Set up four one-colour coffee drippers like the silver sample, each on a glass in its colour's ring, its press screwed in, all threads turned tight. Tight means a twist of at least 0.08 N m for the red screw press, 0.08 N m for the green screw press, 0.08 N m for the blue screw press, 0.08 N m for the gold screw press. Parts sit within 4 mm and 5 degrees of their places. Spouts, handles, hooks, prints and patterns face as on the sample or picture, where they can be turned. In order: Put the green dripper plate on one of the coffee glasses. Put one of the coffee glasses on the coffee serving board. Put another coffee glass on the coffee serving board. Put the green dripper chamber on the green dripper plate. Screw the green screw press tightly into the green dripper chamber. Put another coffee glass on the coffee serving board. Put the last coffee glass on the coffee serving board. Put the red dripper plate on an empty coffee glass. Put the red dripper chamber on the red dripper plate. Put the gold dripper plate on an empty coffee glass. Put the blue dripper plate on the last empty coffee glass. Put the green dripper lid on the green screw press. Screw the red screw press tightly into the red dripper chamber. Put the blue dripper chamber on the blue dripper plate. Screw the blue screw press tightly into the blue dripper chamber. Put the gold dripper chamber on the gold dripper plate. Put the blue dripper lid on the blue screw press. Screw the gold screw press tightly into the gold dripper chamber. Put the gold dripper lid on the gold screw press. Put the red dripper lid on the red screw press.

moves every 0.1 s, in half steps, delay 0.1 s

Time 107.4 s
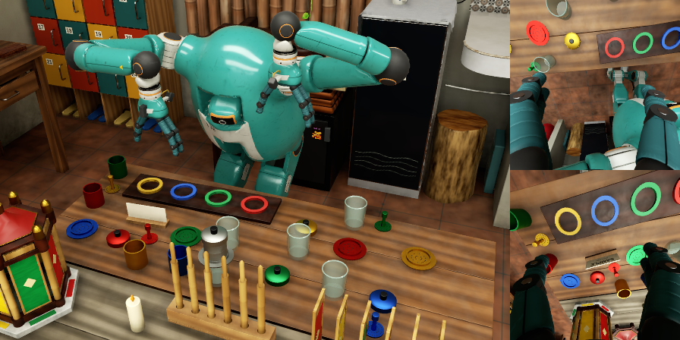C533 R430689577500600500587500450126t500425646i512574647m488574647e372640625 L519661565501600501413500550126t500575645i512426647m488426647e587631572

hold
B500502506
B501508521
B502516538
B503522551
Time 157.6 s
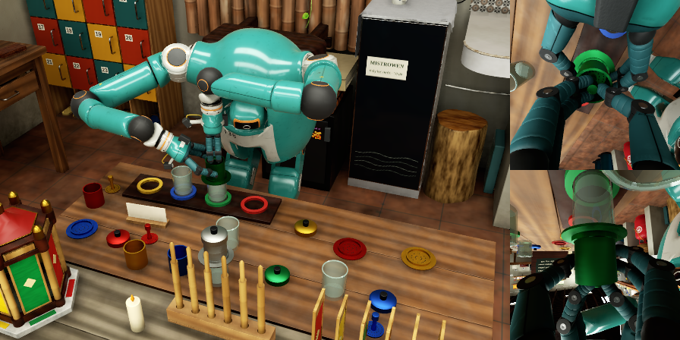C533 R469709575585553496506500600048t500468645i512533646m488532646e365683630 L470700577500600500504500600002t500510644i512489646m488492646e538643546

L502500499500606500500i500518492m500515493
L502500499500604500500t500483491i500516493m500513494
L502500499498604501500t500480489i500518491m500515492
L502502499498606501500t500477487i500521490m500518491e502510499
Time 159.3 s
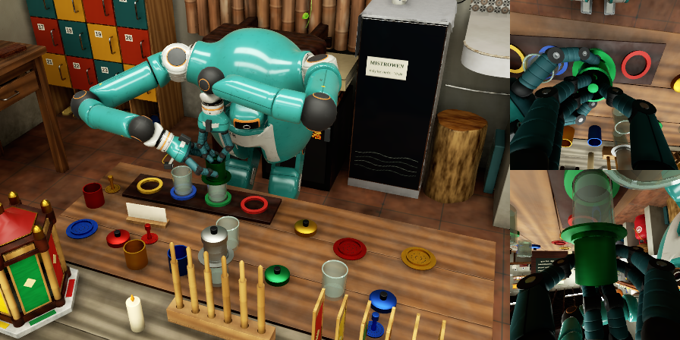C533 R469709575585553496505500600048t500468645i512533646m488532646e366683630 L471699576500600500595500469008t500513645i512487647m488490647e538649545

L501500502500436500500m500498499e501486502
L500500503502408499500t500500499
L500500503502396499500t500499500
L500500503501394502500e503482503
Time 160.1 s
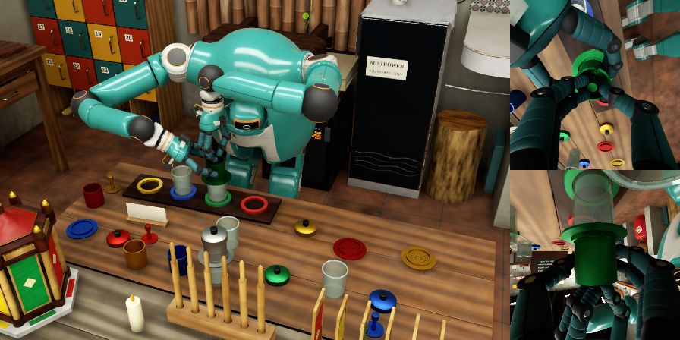C533 R469709575585553496505500600048t500468645i512533646m488532646e366683630 L471698577500600501559500581012t500514644i512484646m488487646e539643546

L497500500500394500500
L497500500500394500500
L497502500501394502500e501480504
L497500500501394502500
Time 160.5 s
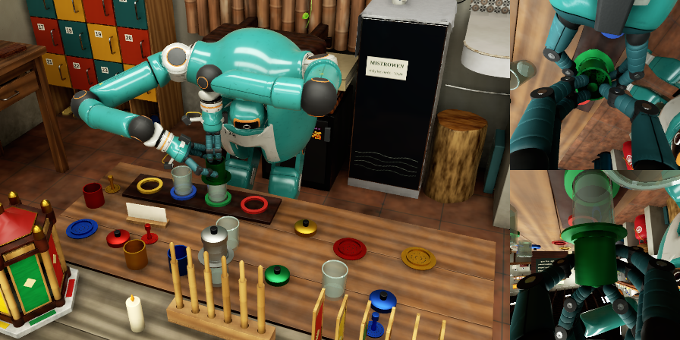C533 R469709575585553496505500600048t500468645i512533646m488532646e366683630 L470698577500600500484500599011t500514644i512484646m488487646e538640547

Rt500530490m500475492 L497500500502394499500
L496500498502394499500
L497500497500394500500
L499500496500394500500e501476507
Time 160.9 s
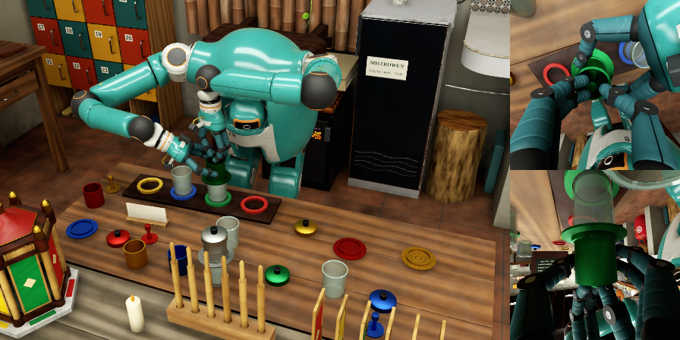C533 R469709575585553496505500600048t500468645i512533646m488532646e366683630 L470698577500600501418500557011t500514644i512484646m488487646e538636548

L499500496501394502500
L499500496501394502500
L500500497502394499500
L500500497502394499500e499476508
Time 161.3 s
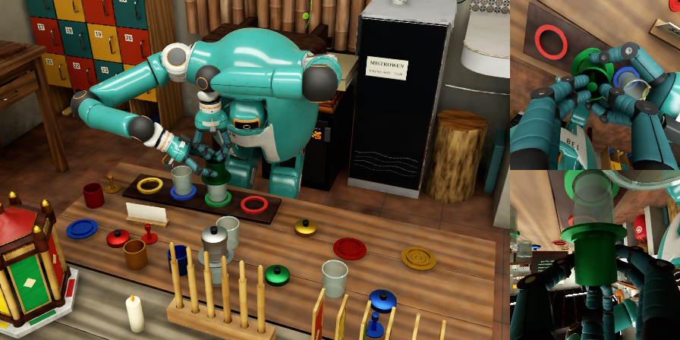C533 R469709575585553496505500600048t500468645i512533646m488532646e366683630 L469698576500600500402500482011t500514644i512484646m488487646e539632549

L500500497500394500500
L503500497500394500500t500502500m500498500
L503500497500394500500t500502501m500497500
L503500497501402502500t500503501i500499500m500497501e503476510
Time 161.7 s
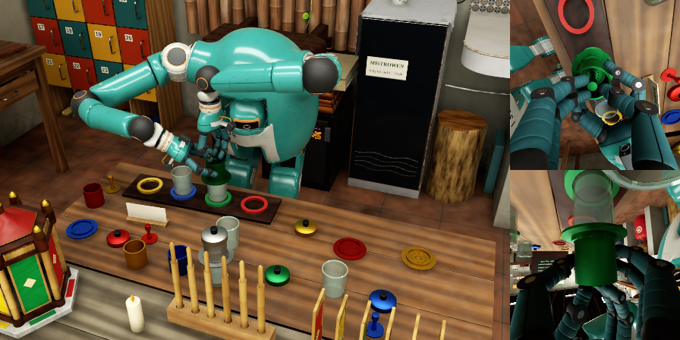C533 R469709575585553496505500600048t500468645i512533646m488532646e366683630 L470698576500600500445500417012t500515644i512484646m488487646e539627550

L502500499500438500500m500497501
hold
L500500500
hold
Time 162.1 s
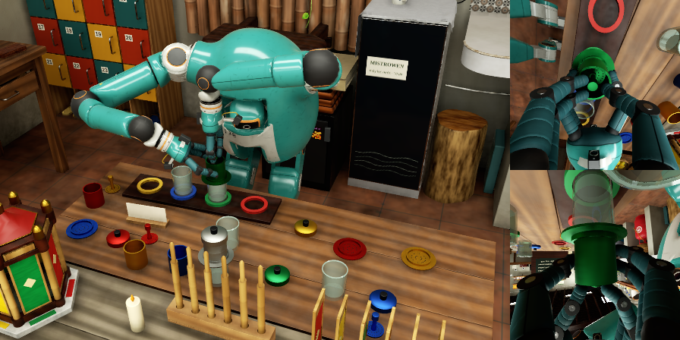C533 R469709575585553496505500600048t500468645i512533646m488532646e366683630 L470698575500600500489500401016t500517645i512483646m488484646e539623552

Lt500497500i500503500m500504500
L500504500t500496500i500504500m500505500
L500506500i500504500m500505500
L500508500t500496500i500504500m500505500
L500508500t500496500i500504500m500505500
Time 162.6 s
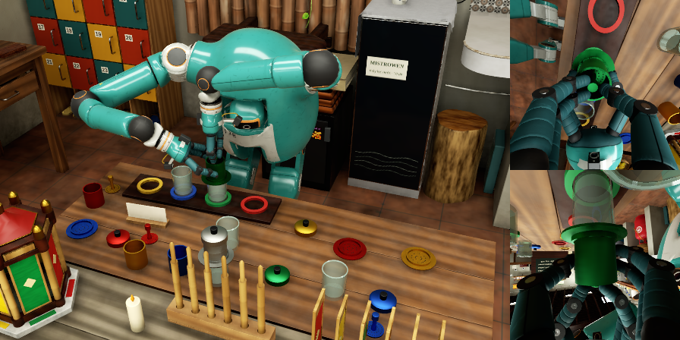C533 R469709575585553496505500600048t500468645i512533646m488532646e366683630 L470699576500600500488500401010t500514645i512486646m488487647e539624552

Lt500501500i500501500m500501500
L500504500500502500500t500491496i500507497m500508497
L499504498500522500500t500480489i500515493m500515492
L499502498500546500500t500473484i500521490m500521489
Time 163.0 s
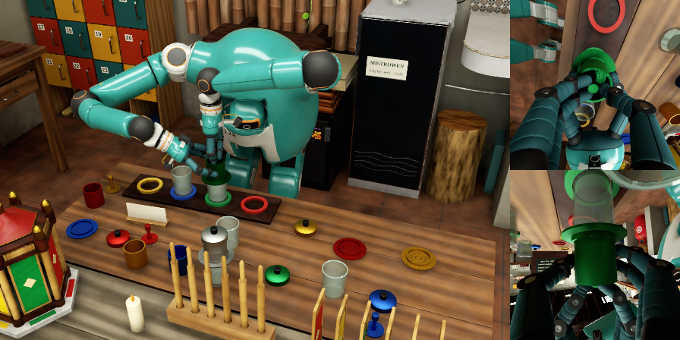C533 R469709575585553496505500600048t500468645i512533646m488532646e366683630 L470700576500600500488500401006t500513645i512488646m488490647e539624552

L498500501500572500500t500475485m500518490
L497500503500594500500i500521490
L497500503500604500500m500517492
L498500501498604501500e501516494
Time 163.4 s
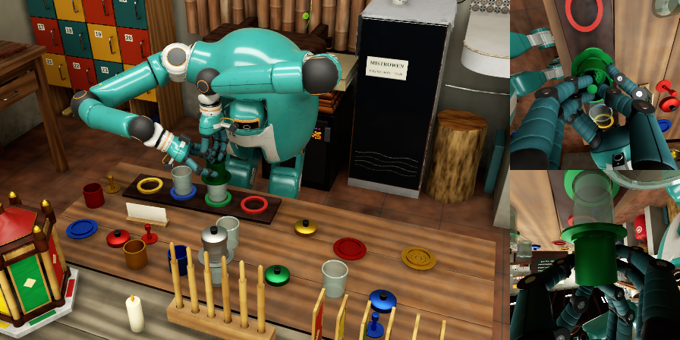C533 R469709575585553496505500600048t500468645i512533646m488532646e366683630 L470700576500600500441500419002t500510644i512489646m488493645e538628550

L498500501498604501500
L500500503500606500500
L500500503500606500500
L500500503498606501500e497512497
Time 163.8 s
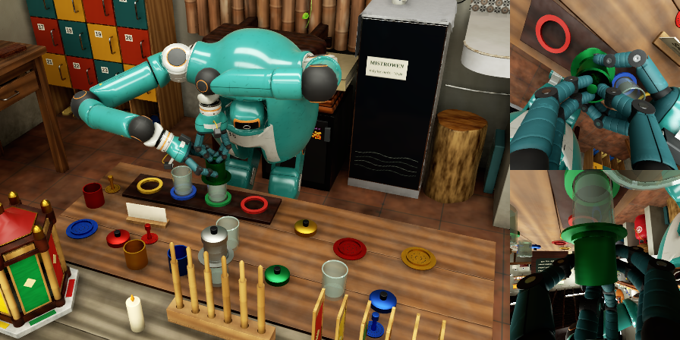C533 R469709575585553495505500600048t500468645i512533646m488532646e365683630 L469700576500600501401500485002t500510644i512489646m488493645e538633548

L500500503498606501500
L500500503498604501500
L503500503500604500500
L503500503500606500500
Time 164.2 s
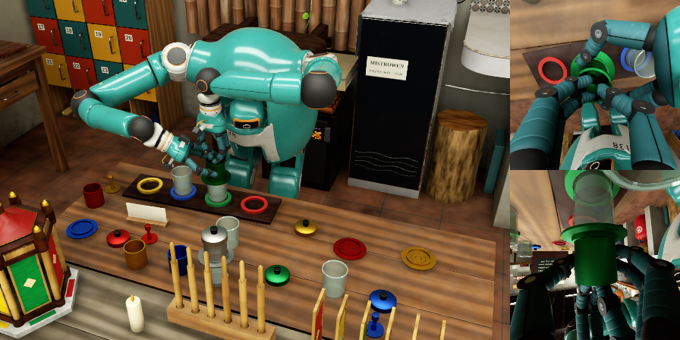C533 R469709575585553495506500600048t500468645i512533646m488532646e366683630 L470700577500600500420500560002t500510644i512489646m488493645e538636547

L503500500500606500500
L503500500498600501500e503510497
L501500502498576501500
L501500502500552500500
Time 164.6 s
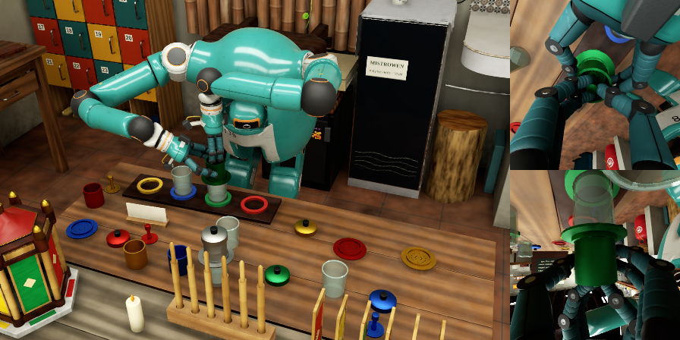C533 R469709575585553495506500600048t500468645i512533646m488532646e366683630 L470700577500600500485500599002t500510644i512489646m488493645e538640546

L500500500500540500500
L500500500500536500500
L500500500500536500500
L500500500503538500500t500476486i500522489m500515492
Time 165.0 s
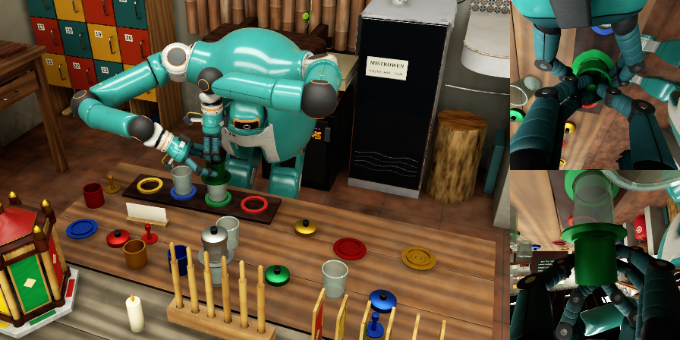C533 R469709575585553496505500600048t500468645i512533646m488532646e365683630 L471700577500600500519500598001t500510644i512489646m488494645e538641546

L500500500503538500500
L500500500500536500500
L500500500500536500500
L501500502500536500500
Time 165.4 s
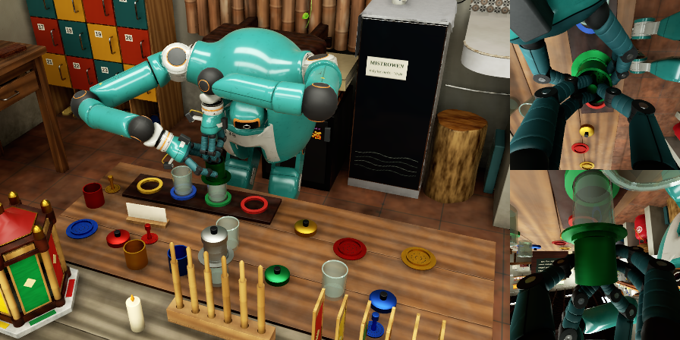C533 R469709575585553495506500600048t500468645i512533646m488532646e365683630 L471700577500600500545500589001t500510644i512488646m488494645e539643546

L500500500500526500500
L500500500500518500500
L500498500500514500500i500521490m500516491
L500498500500512500500
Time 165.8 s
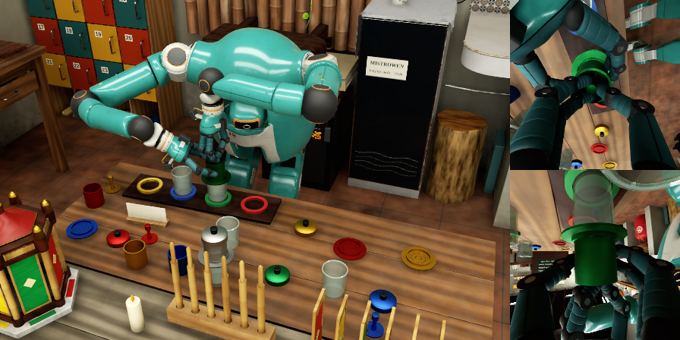C533 R469709575585553495506500600048t500468645i512533646m488532646e365683630 L471700577500600500562500578000t500509643i512488646m488495645e539644546

L500500500500512500500e498496501
L500500500500514500500
L500498500500514500500
R500500500500500500500 L500500500500496500500
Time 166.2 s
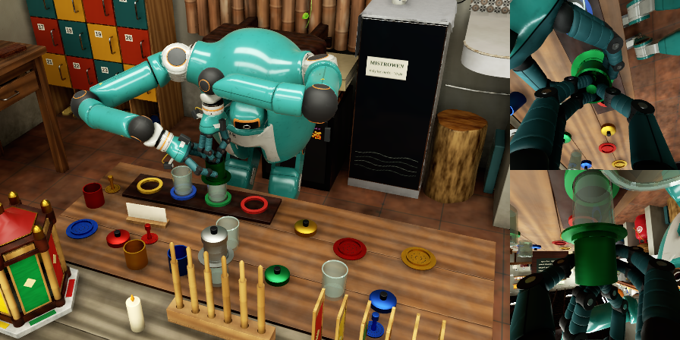C533 R469709575585553495506500600048t500468645i512533646m488532646e365683630 L471700577500600500569500572000t500509643i512488646m488495644e539644546

hold
hold
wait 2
Rt500522494i500482496m500482495 Lt500477487m500515492
R500498500t500506499i500495499m500495499 Lt500485492i500514494m500508495
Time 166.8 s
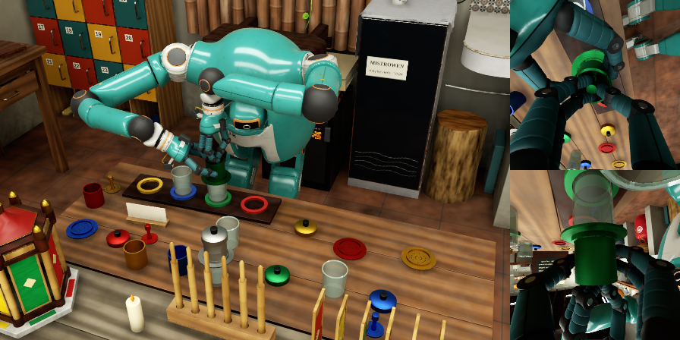C533 R469709575585553495506500600048t500468645i512533646m488532646e365683630 L471700577500600500568500573000t500509643i512488646m488495644e539644546

Rt500499500i500501500m500501500 L500500500502502499500t500499499i500502499m500496500
R500496500t500498500i500502500m500502500 L500498500t500508502i500495501m500489502
Rt500497500i500503500m500503500 L500496500t500509502i500495500m500488502
Rt500496500i500504500m500504500 L500492500t500510502i500496500m500487503
Rt500488500i500512500m500513500 L500486500t500508502m500492502
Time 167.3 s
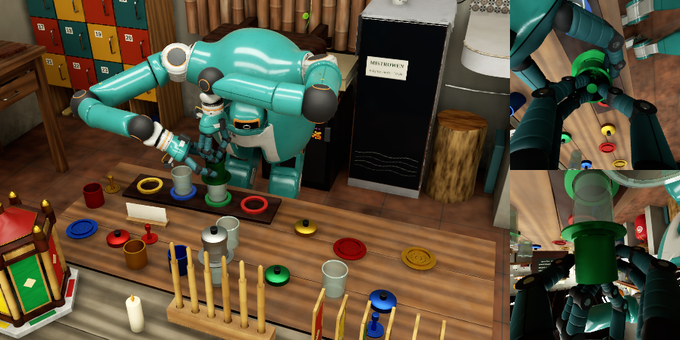C533 R469709575585553495506500600054t500465645i512536646m488535646e365683630 L471700577500600500568500573010t500514644i512484646m488488645e539644546

Ri500510500 L500480500i500497501m500497501
Ri500507500m500508500 L500486500i500499501
Ri500502500m500502500 Lt500499500m500501500
Lt500497499i500501500m500502500
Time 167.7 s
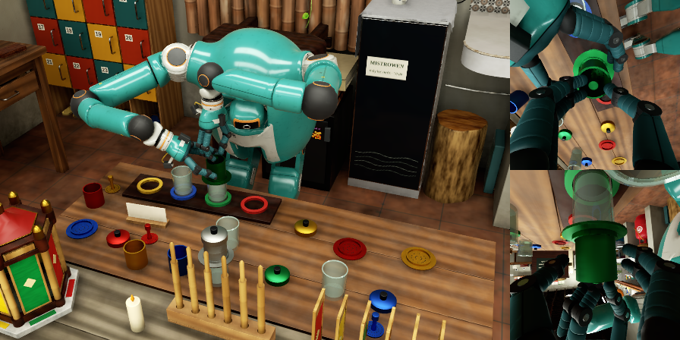C533 R469708575585553495506500600075t500454645i512546646m488546647e365683630 L471697577500600500568500573022t500521646i512482647m488481647e539642546

hold
L502498499500498500500t500503500i500496500m500496500
R490494501501502504500 L508486491500496500500t500512500i500488500m500487500
R477486501501506510500 L516474479500492500500t500520500i500480500m500479500
R466476503500510516500 L531474459500486500500t500524500i500475500m500475500
